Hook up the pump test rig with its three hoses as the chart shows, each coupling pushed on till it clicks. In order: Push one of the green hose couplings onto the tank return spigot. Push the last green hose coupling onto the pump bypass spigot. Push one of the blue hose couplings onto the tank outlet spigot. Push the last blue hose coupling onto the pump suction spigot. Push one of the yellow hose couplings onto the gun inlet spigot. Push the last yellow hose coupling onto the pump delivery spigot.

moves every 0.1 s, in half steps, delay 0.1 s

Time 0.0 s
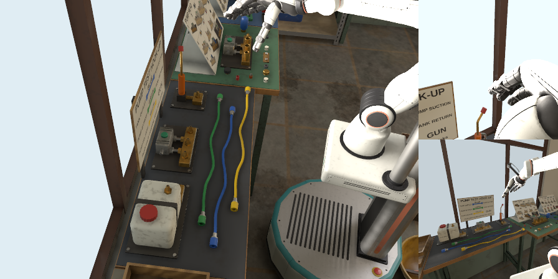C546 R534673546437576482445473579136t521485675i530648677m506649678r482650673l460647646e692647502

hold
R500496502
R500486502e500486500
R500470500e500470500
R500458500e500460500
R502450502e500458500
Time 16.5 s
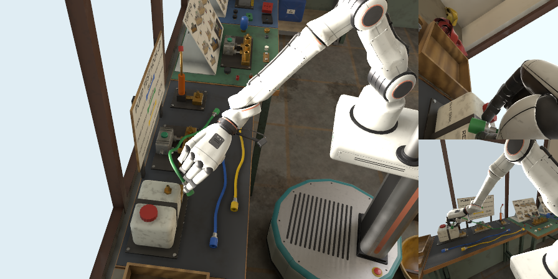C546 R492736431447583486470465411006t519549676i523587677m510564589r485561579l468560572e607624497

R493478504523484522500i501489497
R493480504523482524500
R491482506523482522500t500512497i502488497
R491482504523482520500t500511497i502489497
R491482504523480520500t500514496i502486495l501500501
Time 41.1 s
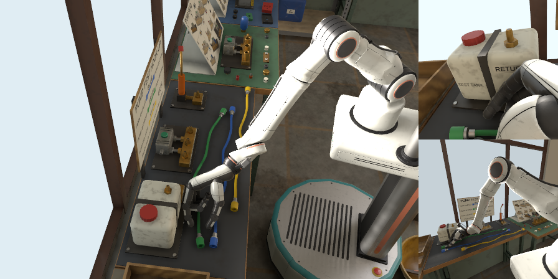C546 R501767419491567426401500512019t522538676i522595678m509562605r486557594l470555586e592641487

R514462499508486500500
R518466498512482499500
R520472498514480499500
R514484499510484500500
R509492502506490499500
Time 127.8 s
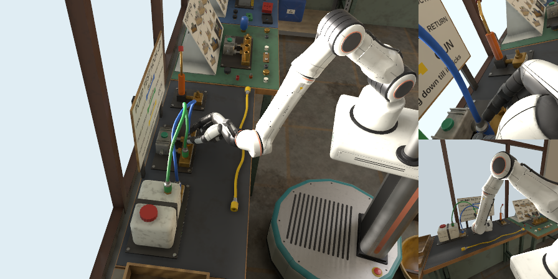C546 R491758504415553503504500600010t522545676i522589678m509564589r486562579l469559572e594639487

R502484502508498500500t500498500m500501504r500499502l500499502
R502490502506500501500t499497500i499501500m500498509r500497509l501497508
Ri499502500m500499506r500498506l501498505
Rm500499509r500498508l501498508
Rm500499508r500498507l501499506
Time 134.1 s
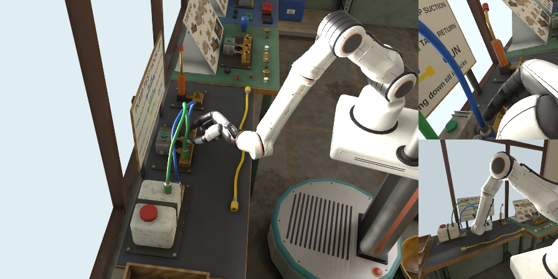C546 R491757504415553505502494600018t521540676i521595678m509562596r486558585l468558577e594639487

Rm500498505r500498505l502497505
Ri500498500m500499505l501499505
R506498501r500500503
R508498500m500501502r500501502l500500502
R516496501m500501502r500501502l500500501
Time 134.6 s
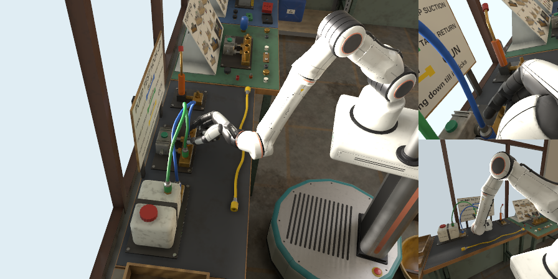C546 R491757504415553505502494600018t521538677i521595678m509560602r486556592l470555584e594639487

R529492500
R536488498m499501502
R540486498m499502502
R535486499
R522490499m500501501
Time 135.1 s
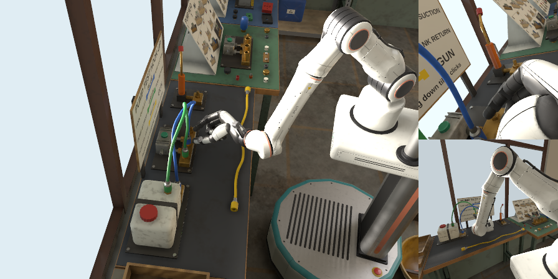C546 R500755503415553505502494600019t521538677i521595678m509561605r486557593l470555584e598635486

R510494500
hold
hold
hold
R503498503502500500500
R505498505502498498500
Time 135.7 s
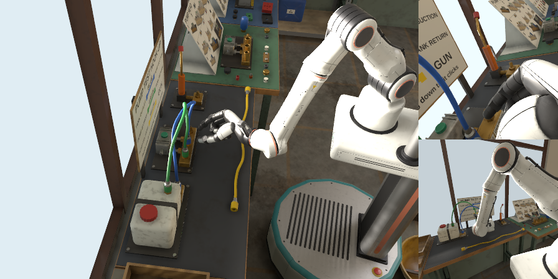C546 R501754503415553505502494600019t521538677i521595678m509562605r486557593l470555584e599634486

R509498514505496493500
R514496526508494490500i501500500m499500500
R518496537513492485500
R524496546518490480500
R527494550520488477500
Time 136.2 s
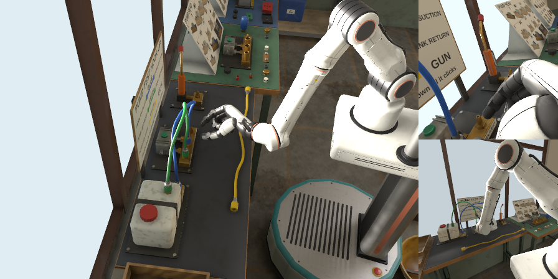C546 R506754511422563506494484599019t521538677i523595678m508562605r486557593l470555584e601630491

R527494550520488477500
R525496552522488479500
R525498552522488477500
R528496553522488477500
R527496551520488477500
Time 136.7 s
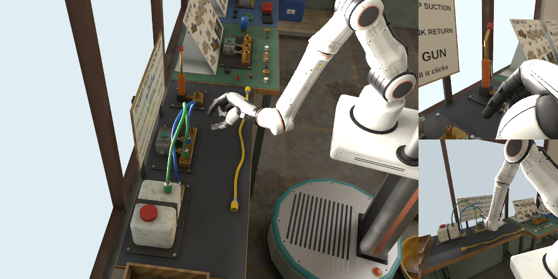C546 R513755525437577511477468592019t521538677i523595678m508562605r486557593l470555584e605625500

R527498551520488477500
R527498551520488479500
R527496551522486479500
R527496550520488477500
R527498550520488477500m499500500
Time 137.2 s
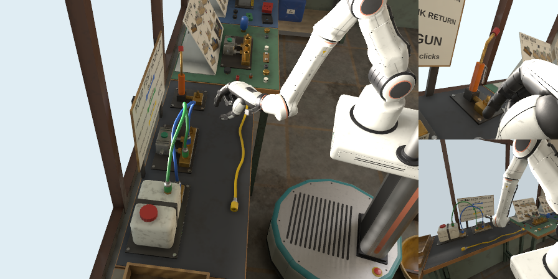C546 R521755539453586519458458580019t521538677i523595678m508562605r486557593l470555584e609620508

R527498551520486477500
R527500551519486475500
R529500549519488475500m499500500
R529498551519488475500i501500500
R530498553517486476500m499500500
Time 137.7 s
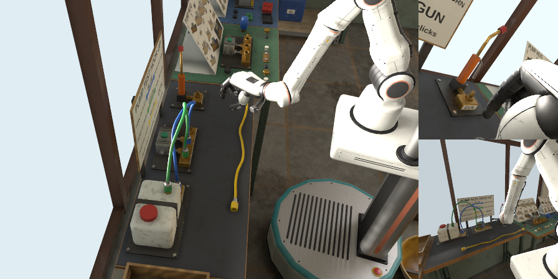C546 R529755553470590531438457565019t521538677i523594678m507562605r486557593l470555584e614617514

R530500555515486474500m499500500
R530500553515486472500i501500500m499500500
R530500553515486472500i501500500m499500500
R530500553513486473500m499500500
R530502555512486471500i499500500m499500500
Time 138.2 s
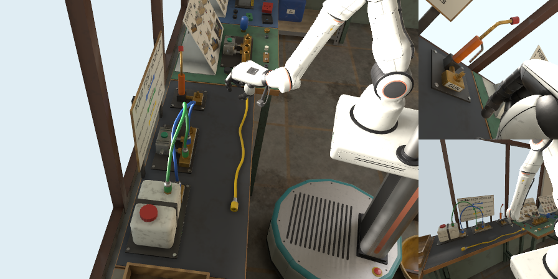C546 R539756570491591541418470548019t521538677i526594678m506562605r486557593l470555584e620615521

R530502555510484471500i499500500
R532502555508484472500m499500500
R532502555508484472500i500500499
R529502551506486472500i501500500m499500500
R529502549506486472500m498500500
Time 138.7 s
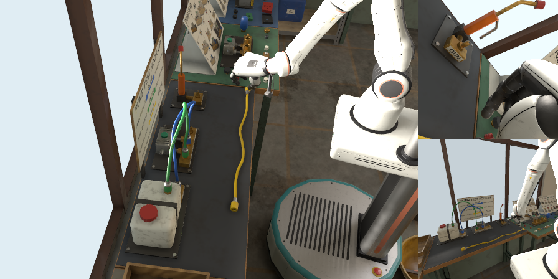C546 R547757585509587548406491533018t521538677i527594678m505562605r486557593l470555584e624614527

R525500540504488479500
R518500529503492485500
R510498516i500501500m499500500
R505500505502498498500m498500500
hold
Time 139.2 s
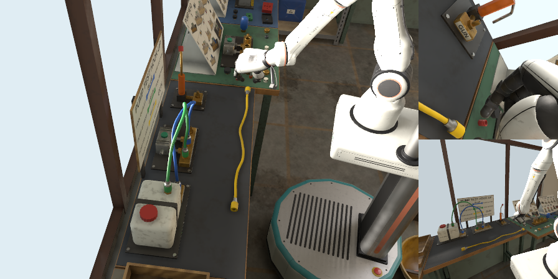C546 R551757591514585551404500528019t521538677i528594678m503562605r486557593l470555584e625614529

Ri500501500
Rm498500500
Ri501500500
hold
Rm498500501
hold
R502500498
Rm499501500
Rr499500500
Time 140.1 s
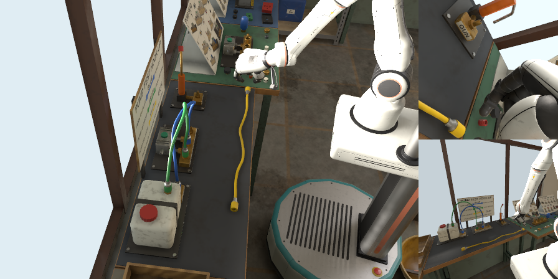C546 R551758590514585551404500528019t521538677i531595678m501561605r485557594l469555584e625614529

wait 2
R502504500t500503500m500501500
R502512498
R501530496
R503546495500498500500
R503552497
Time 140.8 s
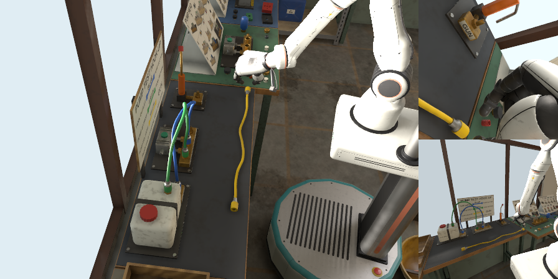C546 R551764590515585551404500527016t521541677i531595678m501562605r485557594l469555585e620616531

R503544503i499504500
R503534505t501507498i500497498m500500499r500500499l501500499
R505524503t499500500i499502500m500500501r499500500l501500500
R502512502t500498500i499497500
R502506502t500503499i500502500m500501500
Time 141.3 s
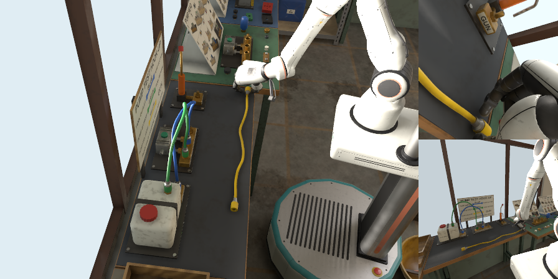C546 R551772590514585551404500527014t521542676i530594677m501561605r484557594l469555584e613621535

Rt502518495i502490497m500500497r500500496l501501497
Rt502528491i503479493m500499495l501501496
Rt502524492i503478493m500499495r500500496
Ri499481494m501499495r500501496l501501496
Rt506519493i495483494m503499495r501501496
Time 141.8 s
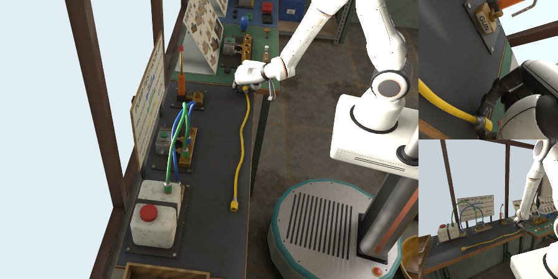C546 R551772591513585551404499527000t519555673i537588675m501561600r484557589l469556580e613621535

Rt508519493i493483494m503500495r501501496l501501497
Rt508520492i493481493m503500495r500501496l500501497
R506506501499500496500t509520493i494481494m502501496r500501496l500501497
Rt509519493i495482494m502501497r500501496l500501497
Rt508517494i496483495m502502498r500501497l500501497
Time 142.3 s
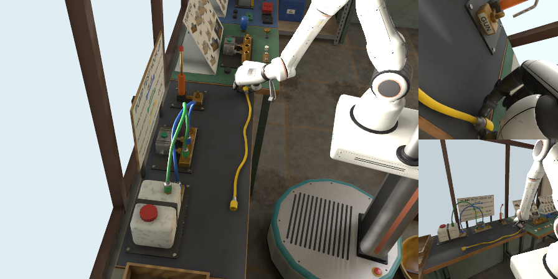C546 R551773590514585551404500527000t519554674i530590676m506561592r485559583l469558575e613621535

Rt508513496i497487496r500502497
Rt507509497i498491497m501502498
Rt505506499i498494499r500502499
Rt503503499i499497499
Rt502502500i500498500
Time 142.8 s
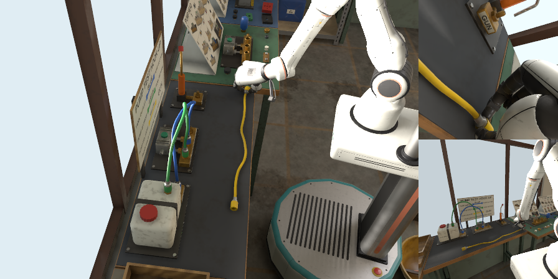C546 R551773590514585551404500527004t522552675i523591676m508564589r486561579l468559572e613621535

Rt501501500i499500500m501501500
Rt501500500i499500500
Rt500501500m501500500
R502500500t500501500i501499500m499499500
R503490497t500499500i501500500
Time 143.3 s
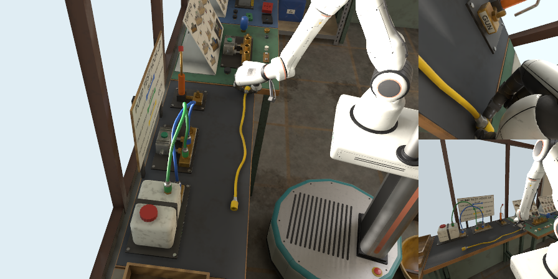C546 R551773590515585551404500527006t522551675i522592677m509564589r486561579l468559572e613621535

R505478493i501501500
R502462491498500498500
R501452494t500495500i499502500m500499505r500498503l501498503
R501448496t500491501i499502501m501499508r500496505l501497504
R502454498t500491501i499501501m501500508r500497509l501497508
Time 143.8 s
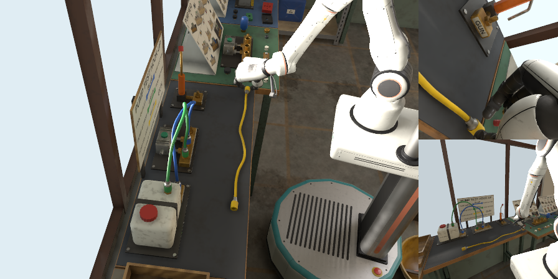C546 R552763589515585550404501527012t522545676i523595677m508562594r486559583l469557575e621615531

R500468500t500494501i499499501m501500505r500499508l501500505
R500484500m500500503r500500506l501500503
R502494500t499498500i499499500m500500503l501500502
Rm500500503r500500503l500500502
Rt500499500m500500503l500500502
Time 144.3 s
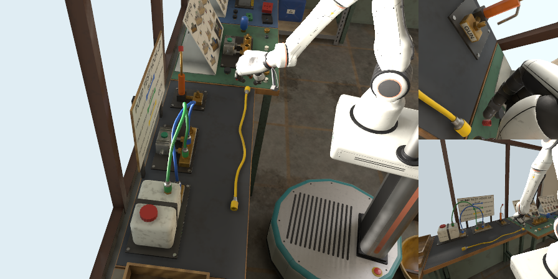C546 R552759589515585550404502527018t521539676i522595678m509562600r486557591l470556581e625613529

R500498502m500500503l500500502
Rm500500503l501500502
Rm499500503
Rl501499501
R502500500t500502500i500497500m500500502
R502504500500498500500t500504499i500496499m500501500
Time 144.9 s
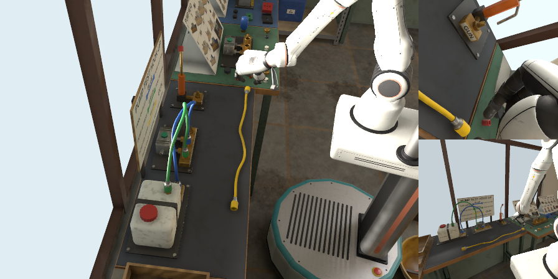C546 R552759589515585550404502527018t521539676i521594678m509561605r486557593l470555585e625614529

R500514500502496500500t501512497i502487497m500500497r500500497l500501497
R499530504502492502500t500502500i500497500m500500501r500499500l500501500
R499542504501488504500t501507499i501493499m500500498r500500498l500500498
R501546506t499494502i498506502m500500502r500500502l500499502
R503542505500496502500i499505501
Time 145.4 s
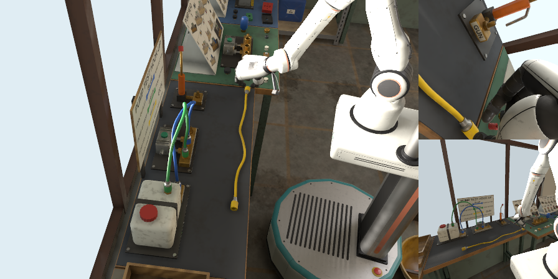C546 R551767590511585551402501521006t522547675i522586677m509562603r486557592l469555583e619618533

R501532506
R503522503
R503512503
hold
hold
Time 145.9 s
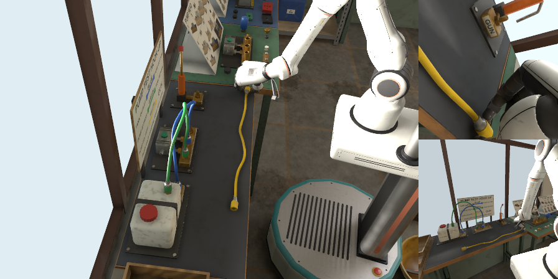C546 R551773591510585552402500520014t521541677i522591678m509562605r486557594l469555585e614621537

R502500500t500501500i499500500
Rt500506500i500495500m499500500
R502500500i501495500
Rt500505500i501495500
Rt500501500i500499500
R502500500t501511497i501489497m501500498r500500498l501501498
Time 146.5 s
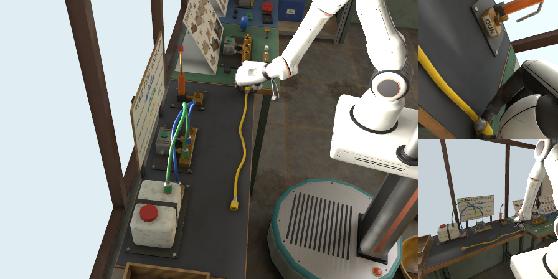C546 R551773591510585552402500520008t521545677i522588679m508561605r486557594l469555585e614621537

Rt502521493i503479492m501500495r500500496l501501496
Rt503528490i504472489r500500496
Rm500500495r500500496l501501496
Rm500500495r500500496l501501496
Rr500501496
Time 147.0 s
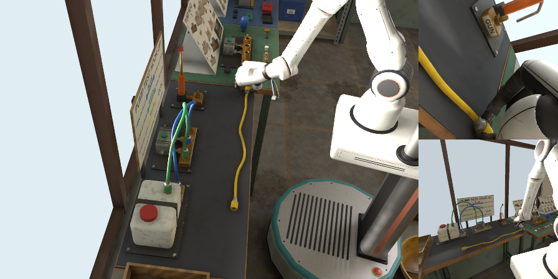C546 R551773591510585552402500520005t521548676i522585678m509562598r486557588l470557579e614621537

Rm500500496r500501496l500501497
Rm500500496r500501496l500501497
hold
Rm500500496r499501497l500501497
R502498500
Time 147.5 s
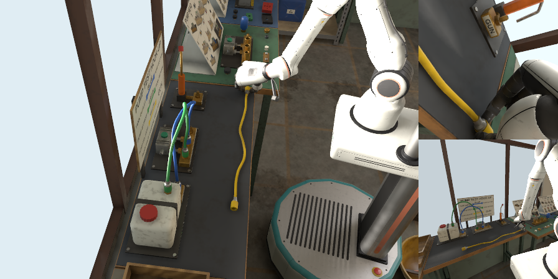C546 R551773591510585552402500520005t521548676i522585678m510562592r486558582l470558574e614621537

R502494500t504527490m500501497r499502498l500501498
R502484500
R500474500500500502500
R496466499499504506500i505473490m500501499r500502499
R493462497498508511500
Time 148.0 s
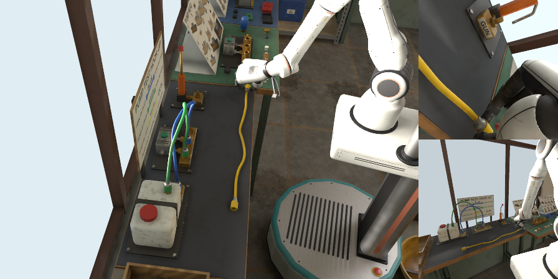C546 R550767591509585551402497522005t521548676i522586678m510564589r486561580l469559572e617618535

R489466494497512517500
R484472493496518521500
R480478492497520525500
R480482492496522528500
R482484492496522528500
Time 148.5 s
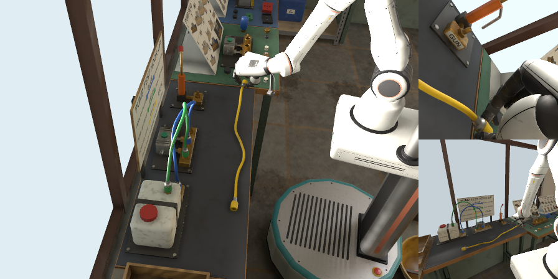C546 R545761589499588547409479537005t521548676i523586678m510564589r486561580l469559572e619617531

R482484492495520526500
R484486491493518526500
R484486491491520526500
R484488491491520526500
R482488492489518527500
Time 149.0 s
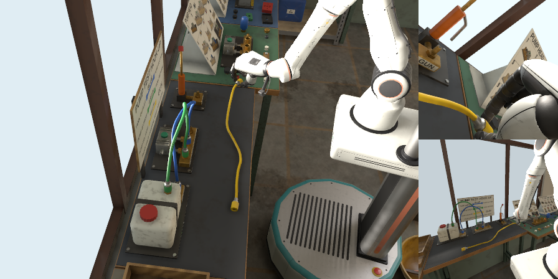C546 R540758586485589542426462555005t521548676i523586678m510564589r486561580l469559572e616618529

R484490491487518527500
R484492491487518527500
R486494491485518528500
R486494491483518526500
R488492492483516526500
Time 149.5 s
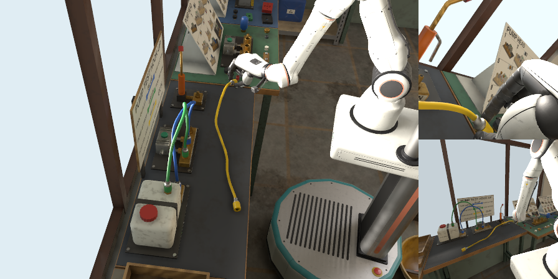C546 R534756583469589533448455572005t521548676i523586678m510564589r486561580l469559572e613619528

R488492490483516526500
R490496490481514525500t505526491i504472489
R490496492481514525500
R490496492481514525500
R492496490481512525500
